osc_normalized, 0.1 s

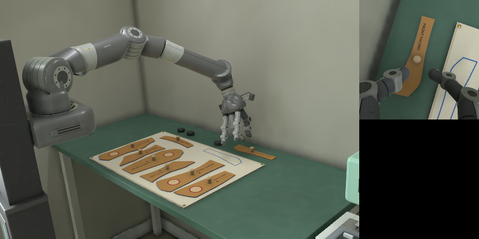R 790 -96 73, 9 -38 -92, -94 -34 5, 31, tips 0 -28 176, 30 125 157, 0 26 178, -30 125 157. Base. Camera -289 -1217 660, 53 79 -31, 81 -58 -8

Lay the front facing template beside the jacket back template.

[0.017, -0.042, -0.031, 0.009, 0.002, 0.000, 0.59, 0.000, 0.000, 0.000, 0.000, 0.000, 0.000, 0.000, 0.000, 0.000, 0.000, 0.000, 0.000, 0.000, 0.000, 0.000]
